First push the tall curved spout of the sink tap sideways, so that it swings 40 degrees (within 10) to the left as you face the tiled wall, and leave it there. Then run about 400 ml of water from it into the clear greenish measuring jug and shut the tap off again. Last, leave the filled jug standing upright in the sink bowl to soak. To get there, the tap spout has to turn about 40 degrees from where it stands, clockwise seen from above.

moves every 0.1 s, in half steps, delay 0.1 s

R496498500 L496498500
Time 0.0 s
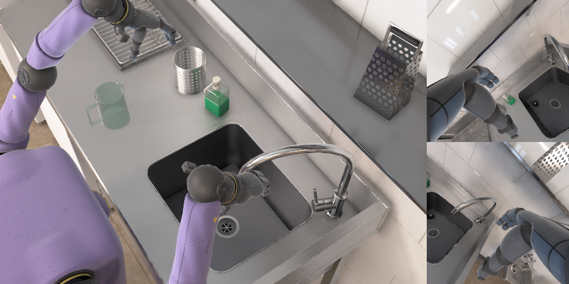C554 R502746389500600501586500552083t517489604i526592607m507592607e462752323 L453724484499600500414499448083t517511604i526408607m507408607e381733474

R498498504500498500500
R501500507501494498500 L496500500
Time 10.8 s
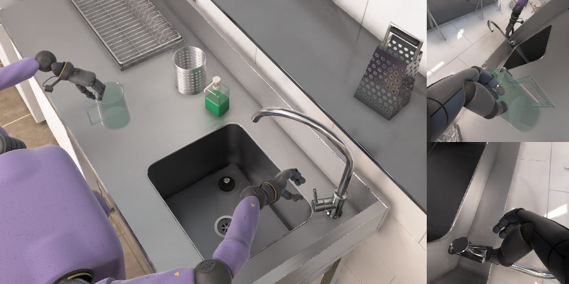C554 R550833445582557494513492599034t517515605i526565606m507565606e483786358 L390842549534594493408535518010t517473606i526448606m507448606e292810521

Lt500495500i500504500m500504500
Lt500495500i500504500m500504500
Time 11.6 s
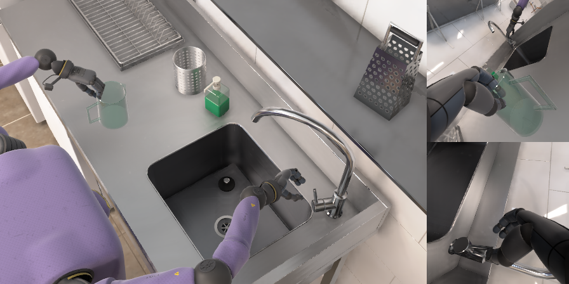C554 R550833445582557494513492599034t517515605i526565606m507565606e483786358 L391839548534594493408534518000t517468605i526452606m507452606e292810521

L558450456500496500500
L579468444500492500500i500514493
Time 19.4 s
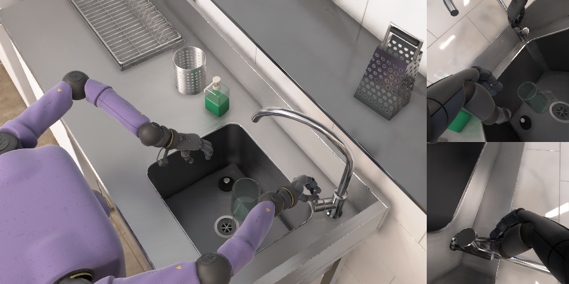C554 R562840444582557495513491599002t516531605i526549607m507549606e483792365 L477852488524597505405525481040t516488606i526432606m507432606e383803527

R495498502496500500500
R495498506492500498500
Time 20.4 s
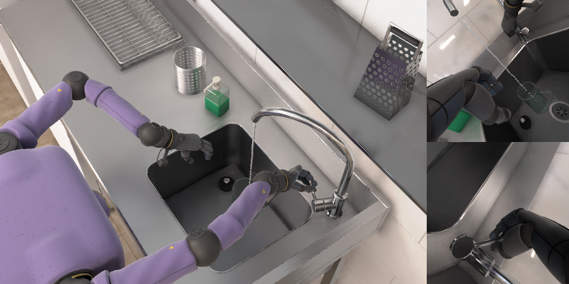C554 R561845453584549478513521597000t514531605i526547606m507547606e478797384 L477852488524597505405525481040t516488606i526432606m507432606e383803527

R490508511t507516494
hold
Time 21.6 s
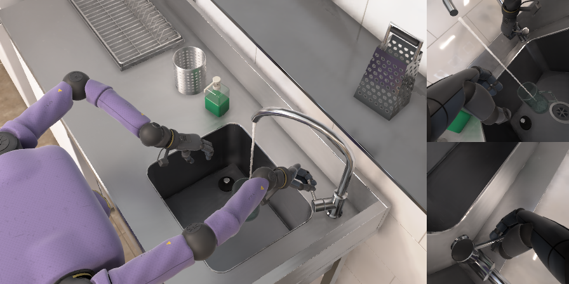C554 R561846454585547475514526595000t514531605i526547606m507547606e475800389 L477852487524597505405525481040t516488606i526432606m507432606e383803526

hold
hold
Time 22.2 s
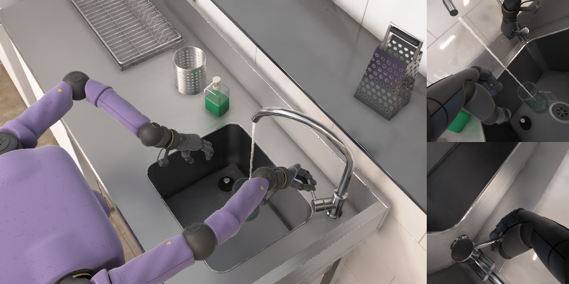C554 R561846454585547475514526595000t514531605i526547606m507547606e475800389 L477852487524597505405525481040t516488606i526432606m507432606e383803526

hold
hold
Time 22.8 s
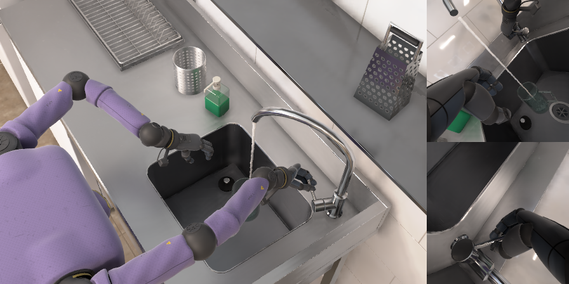C554 R561846454585547475514526595000t515531605i526547606m507547606e475800389 L477852488524597505405525481040t516488606i526432606m507432606e383803526

hold
hold
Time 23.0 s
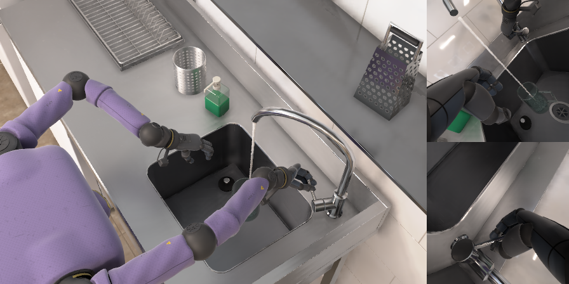C554 R561846454585547475514526595000t515531605i526547606m507547606e475800389 L477852488524597505405525481040t516488606i526432606m507432606e383803526

hold
hold
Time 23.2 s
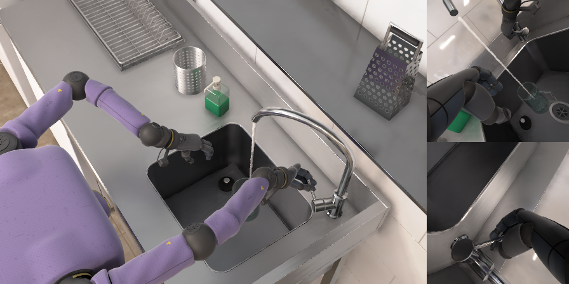C554 R561846454585547475514526595000t515531605i526547606m507547606e475800389 L477852488524597505405525481040t516488606i526432606m507432606e383803526

hold
hold
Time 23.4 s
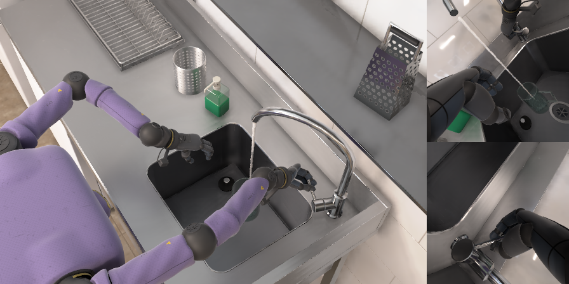C554 R561846454585547475514526595000t515531605i526547606m507547606e475800389 L477852488524597505405525481040t516488606i526432606m507432606e383803526

hold
hold
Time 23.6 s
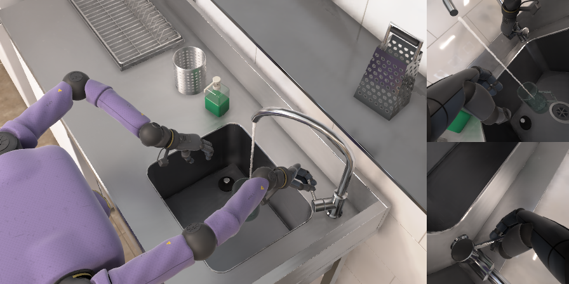C554 R561846454585547475514526595000t515531605i526547606m507547606e475800389 L477852488524597505405525481040t516488606i526432606m507432606e383803526

hold
hold
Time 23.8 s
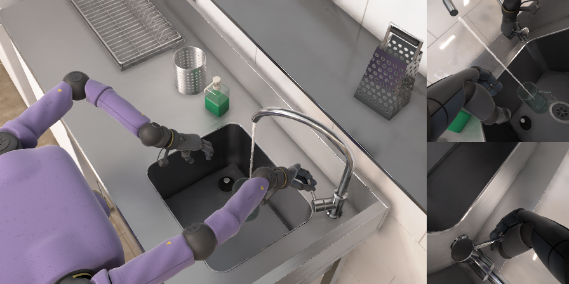C554 R561846454585547475514526595000t515531605i526547606m507547606e475800389 L477852488524597505405525481040t516488606i526432606m507432606e383803526

hold
hold
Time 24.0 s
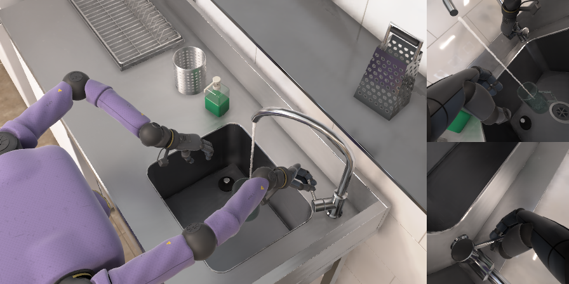C554 R561846454585547475514526595000t515531605i526547606m507547606e475800389 L477852488524597505405525481040t516488606i526432606m507432606e383803526

hold
hold
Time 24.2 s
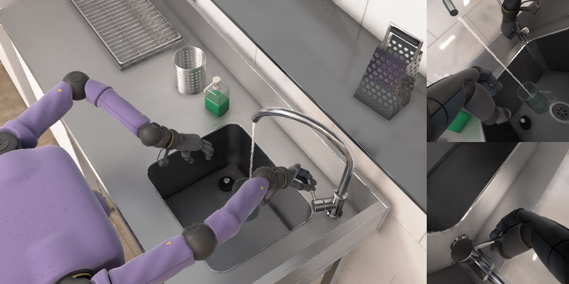C554 R561846454585547475514526595000t515531605i526547606m507547606e475800389 L477852488524597505405525481040t516488606i526432606m507432606e383803526

hold
hold
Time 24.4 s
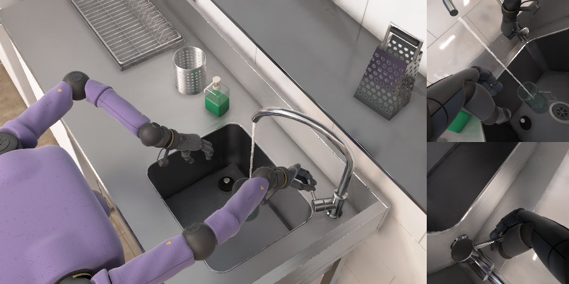C554 R561846454585547475514526595000t515531605i526547606m507547606e475800389 L477852488524597505405525481040t516488606i526432606m507432606e383803526

hold
hold
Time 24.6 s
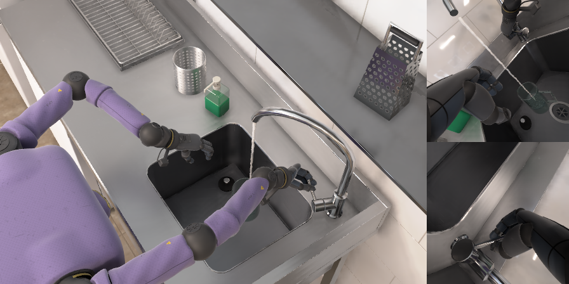C554 R561846454585547475514526595000t515531605i526547606m507547606e475800389 L477852488524597505405525481040t516488606i526432606m507432606e383803526

R490500502
R491494496510498502500i500494497m500495497
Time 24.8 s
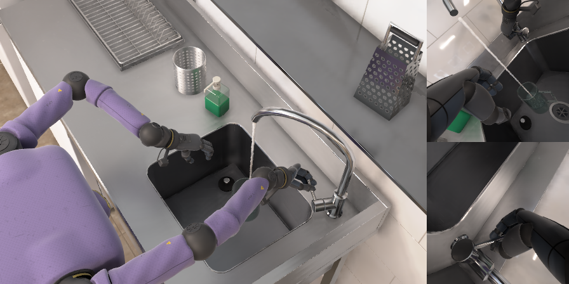C554 R561846454585547475514526595000t515531605i526547606m507547606e475800389 L477852488524597505405525481040t516488606i526432606m507432606e383803526

R493486486519498502500e523494456
R495480478525498503500
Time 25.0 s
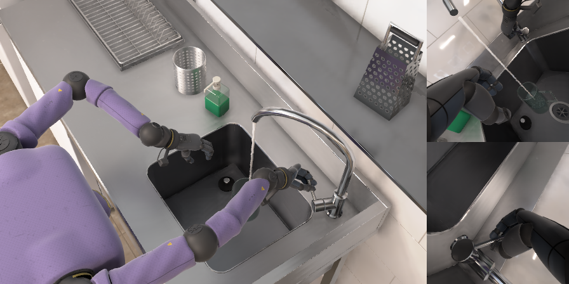C554 R561845454584548477513523596000t515532605i526548606m507548606e476799387 L477852488524597505405525481040t516488606i526432606m507432606e383803526

R496478471529500505500
R495480469527500504500
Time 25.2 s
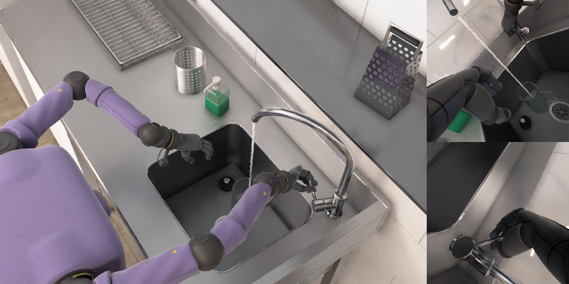C554 R562843452584551481513514598000t516533605i526549606m507549606e479797381 L477852488524597505405525481040t516488606i526432606m507432606e383803527

R495484467527500504500
R496486465527500504500
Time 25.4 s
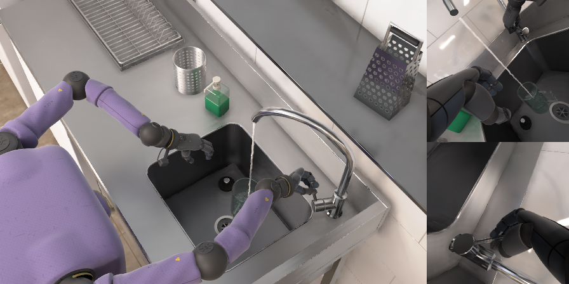C554 R562841448583554488513503599001t517534605i526550607m507550607e482796371 L477852488524597504405525481040t516488606i526432606m507432606e383803527

R497490463525500503500t509513494i500490496m500491496
R497494468521500503500
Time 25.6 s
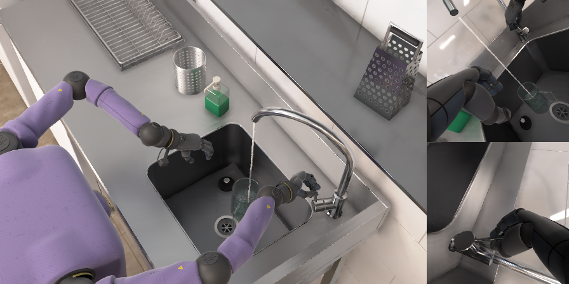C554 R562840446582556492513495599001t517533605i526550607m507550607e483796368 L477852488524597504405525481040t516488606i526432606m507432606e383803527

R497498472516500503500m500493497
R496500476512500503500
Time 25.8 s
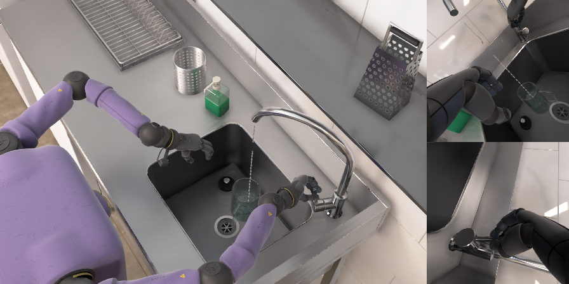C554 R563840443582557497512487598002t519533605i526551607m507550607e484799361 L477852488524597505405525481040t516488606i526432606m507432606e383803527

R497500479508500502500t506513495
hold
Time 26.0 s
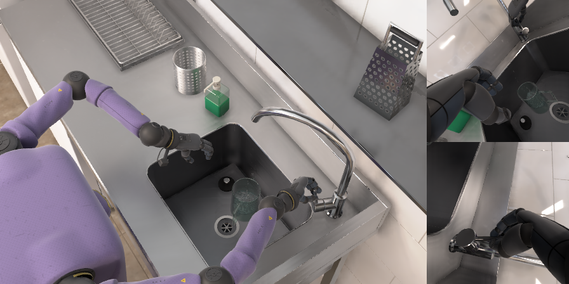C554 R562840443581558499512484598002t521534604i526552608m507552608e484799360 L477852488524597504405525481040t516488606i526432606m507432606e383803527

R501500483t502511496m500490496
hold
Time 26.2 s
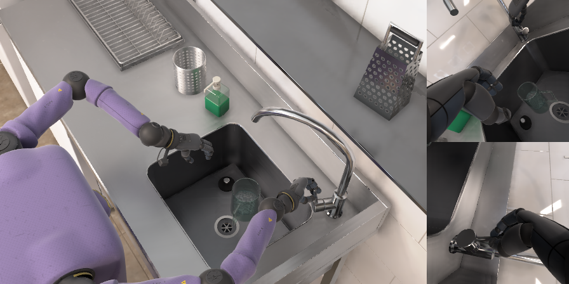C554 R562840443581558500512483598002t522535604i526553608m507553608e485800358 L477852488524597504405525481040t516488606i526432606m507432606e383803527

Rt501510496
hold
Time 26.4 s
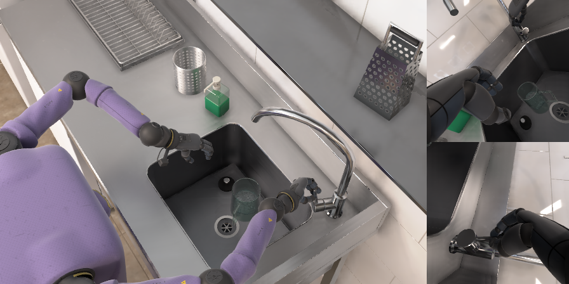C554 R562840443581558500512483598002t521535604i526553608m507553608e485800358 L477852488524597504405525481040t516488606i526432606m507432606e383803527

Rt500509496i500486494m500489495
hold
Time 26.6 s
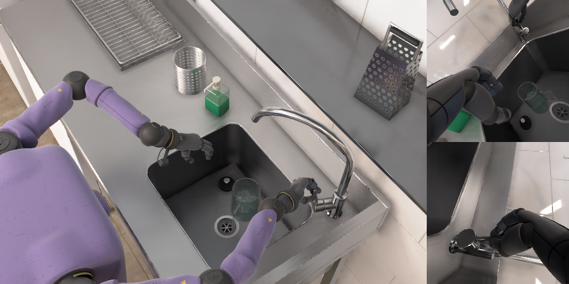C554 R562840443581558500512483598002t521535604i526553608m507553608e485800358 L477852488524597504405525481040t516488606i526432606m507432606e383803527

L498496495
hold
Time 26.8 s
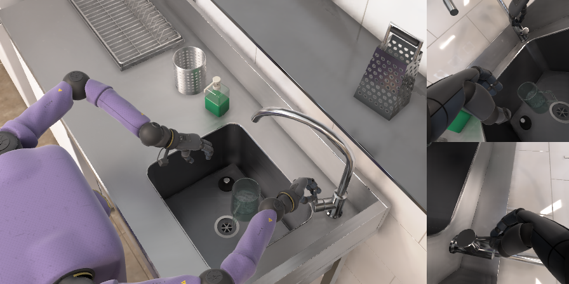C554 R562840443581558500512483598002t521535604i526553608m507553608e485800358 L477852488524597504405525481040t516488606i526432606m507432606e383803526

hold
Rt499509497
